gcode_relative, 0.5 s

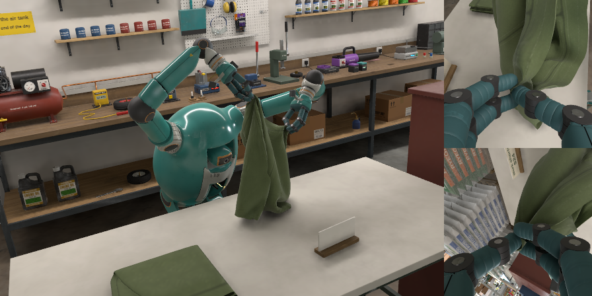R 485 -137 478, 63 29 -72, -77 35 -53, 0, tips 0 -4 143, 12 4 144, -12 7 146. L 509 39 316, 1 -72 -69, -99 8 -9, 0, tips 0 2 140, 12 -8 145, -12 -6 144. Base. Camera 1454 -1133 781, -71 62 -33, 68 73 -8

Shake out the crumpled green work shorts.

T1 G91 G1 X-3.5 Y36.2 Z36.4 A1.5 B-3.7 C-2.3 S0.0
T2 G91 G1 X6.0 Y-3.7 Z-1.0 A-8.4 B-1.9 C-8.2 S0.0
